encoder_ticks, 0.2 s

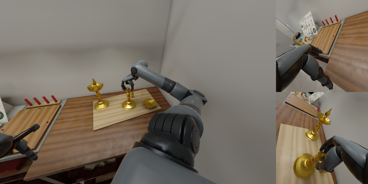R joints -32 66 42 111 81 -69 -10, 407 -582 191, -2 -1 -100, 100 8 -2, 43, tips 17 17 124, 26 76 124, 6 76 125, -13 40 65. L joints 83 40 -75 87 -124 71 -110, 605 -18 159, 0 0 -100, -100 0 0, 96, tips 17 13 122, 29 -106 123, 6 -107 125, -18 -107 121. Torso joints 711. Base. Head -65 38. Camera 87 -79 619, 33 -72 -61, -91 -42 0
1679,2796,2528,3308,2974,1258,1939,43,17,17,124,26,76,124,6,76,125,-13,40,65,2987,2507,1194,3041,635,2856,797,96,17,13,122,29,-106,123,6,-107,125,-18,-107,121,711,0,0,2048,1308,2477

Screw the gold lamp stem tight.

1783,2850,2491,3152,3185,1130,1557,33,17,22,123,26,72,124,6,71,125,-13,40,67,2987,2506,1194,3039,635,2856,796,96,17,13,122,29,-106,123,6,-107,125,-18,-107,121,711,0,0,2048,1308,2477
